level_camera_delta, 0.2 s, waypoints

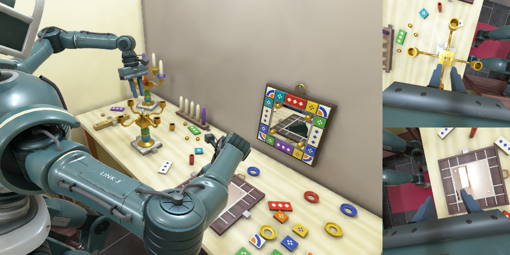R 54 556 559, -28 91 31, 74 0 67, 67. L -221 442 975, 17 97 -19, -75 0 -66, 22. Base. Camera 707, 1 53 85, 100 -1 0

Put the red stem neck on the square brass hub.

L500500500 B505500500
